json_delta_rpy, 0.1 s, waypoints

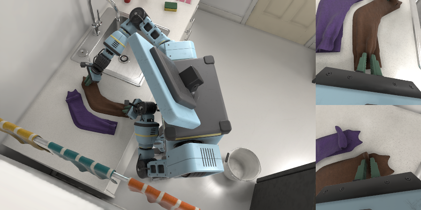R 489 -355 932, 58 16 -80, 26 -97 -1, 13. L 262 -154 934, 56 -34 -75, -52 -85 0, 13. Base. Camera 224 405 2173, -11 -42 -90, -99 11 7

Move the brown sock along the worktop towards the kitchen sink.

{"right": {"position": {"x": 0.5, "y": 0.7, "z": -0.1}, "rotation": {"roll": 0.2, "pitch": 0.2, "yaw": 0.1}, "grip": 0.20}, "left": {"position": {"x": 0.7, "y": -0.1, "z": 1.0}, "rotation": {"roll": 0.1, "pitch": 0.1, "yaw": 0.2}, "grip": 0.23}, "base": {"forward": 0.5, "left": 0.0, "turn_left": 0.0}}
